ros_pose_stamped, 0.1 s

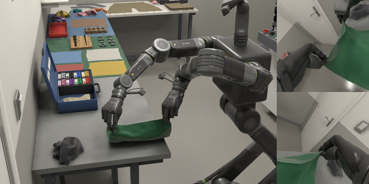R 646 166 966, 19 33 -93, 46 80 38, 0, tips 16 43 124, 24 52 126, 5 44 124, -10 43 56, -22 42 51. L 404 167 978, 9 10 -99, -66 -74 -14, 0, tips 16 -40 124, 25 -48 125, 8 -49 127, -10 -43 56, -22 -42 51. Base. Camera 803 1525 1808, -18 -88 -44, -98 20 -1
right_pose: {position: {x: 0.6461, y: 0.1661, z: 0.9657}, orientation: {x: 0.255, y: 0.948, z: 0.185, w: 0.050}}
right_gripper: {position: 0.0000}
right_thumb: {thumb_x: 0.0160, thumb_y: 0.0429, thumb_z: 0.1245}
right_index: {index_x: 0.0242, index_y: 0.0516, index_z: 0.1261}
right_middle: {middle_x: 0.0048, middle_y: 0.0442, middle_z: 0.1242}
right_ring: {ring_x: -0.0100, ring_y: 0.0429, ring_z: 0.0559}
right_little: {little_x: -0.0219, little_y: 0.0421, little_z: 0.0508}
left_pose: {position: {x: 0.4043, y: 0.1666, z: 0.9783}, orientation: {x: -0.931, y: 0.358, z: -0.025, w: 0.063}}
left_gripper: {position: 0.0000}
left_thumb: {thumb_x: 0.0155, thumb_y: -0.0404, thumb_z: 0.1245}
left_index: {index_x: 0.0245, index_y: -0.0477, index_z: 0.1249}
left_middle: {middle_x: 0.0082, middle_y: -0.0494, middle_z: 0.1265}
left_ring: {ring_x: -0.0101, ring_y: -0.0427, ring_z: 0.0558}
left_little: {little_x: -0.0219, little_y: -0.0417, little_z: 0.0508}
base: {forward: 0.0000, left: 0.0000, turn_left: 0.000}

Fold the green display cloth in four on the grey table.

right_pose: {position: {x: 0.6461, y: 0.1655, z: 0.9651}, orientation: {x: 0.255, y: 0.948, z: 0.185, w: 0.050}}
right_thumb: {thumb_x: 0.0170, thumb_y: 0.0626, thumb_z: 0.1160}
right_index: {index_x: 0.0201, index_y: 0.0378, index_z: 0.1206}
right_middle: {middle_x: 0.0048, middle_y: 0.0381, middle_z: 0.1205}
right_ring: {ring_x: -0.0101, ring_y: 0.0432, ring_z: 0.0557}
right_little: {little_x: -0.0215, little_y: 0.0421, little_z: 0.0508}
left_pose: {position: {x: 0.4040, y: 0.1648, z: 0.9781}, orientation: {x: -0.931, y: 0.358, z: -0.025, w: 0.063}}
left_gripper: {position: 0.0002}
left_thumb: {thumb_x: 0.0168, thumb_y: -0.0601, thumb_z: 0.1167}
left_index: {index_x: 0.0207, index_y: -0.0393, index_z: 0.1212}
left_middle: {middle_x: 0.0048, middle_y: -0.0379, middle_z: 0.1199}
left_ring: {ring_x: -0.0106, ring_y: -0.0421, ring_z: 0.0563}
left_little: {little_x: -0.0215, little_y: -0.0417, little_z: 0.0509}
